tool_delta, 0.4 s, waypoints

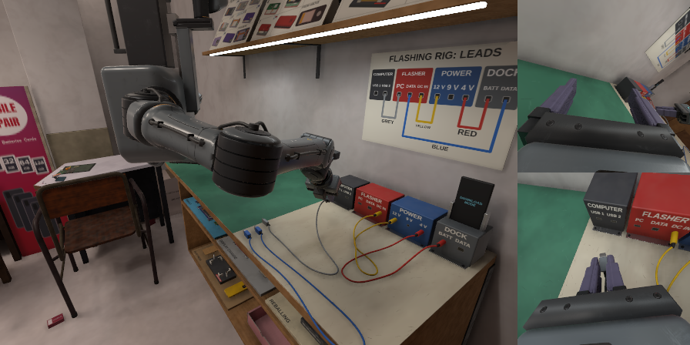R 222 391 784, 35 74 57, 85 1 -53, 15. L 68 374 1147, 99 7 -11, -6 -47 -88, 94. Base. Camera 478, -1 36 93, 100 3 0

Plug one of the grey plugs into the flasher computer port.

R520551522473500529493 L500500500 B500500500
